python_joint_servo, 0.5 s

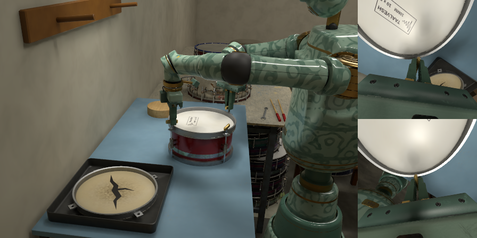R joints 77 29 -75 121 125 -127 -94, 361 -85 160, 0 2 -100, 74 -68 -1, 7. L joints 101 17 -106 68 130 -94 96, 561 102 158, -1 -2 -100, -32 95 -2, 7. Torso joints 387. Base. Camera 394 1237 649, 12 -91 -39, -99 -14 2
right.servo_j([1.352, 0.514, -1.313, 2.115, 2.181, -2.220, -1.636])
right.gripper.move(0.007)
left.servo_j([1.766, 0.292, -1.847, 1.192, 2.275, -1.642, 1.684])
left.gripper.move(0.007)
torso.move(0.387)
base.move(0.000, 0.000, 0.000)

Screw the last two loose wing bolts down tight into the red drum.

right.servo_j([1.538, 0.538, -1.513, 2.115, 2.138, -1.966, -0.566])
right.gripper.move(0.000)
left.servo_j([1.652, 0.320, -1.637, 1.210, 2.154, -1.782, 0.584])
left.gripper.move(0.000)
